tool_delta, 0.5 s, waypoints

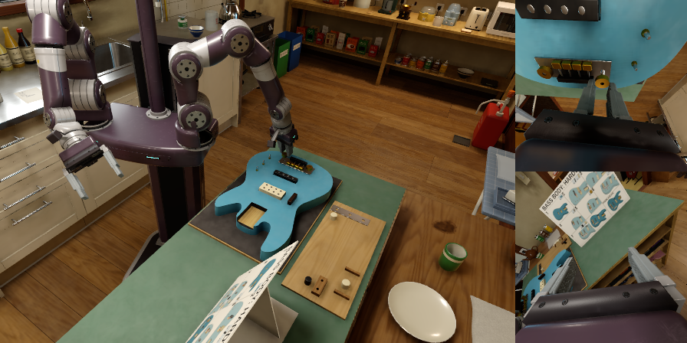R -376 594 678, 61 49 -62, -79 37 -49, 94. L 157 731 1079, 22 94 26, -76 0 65, 24. Base. Camera 1684, 4 61 79, 100 -6 0

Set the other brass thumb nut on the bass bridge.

R500500500500500500500 L503500509500501500493 B500500500
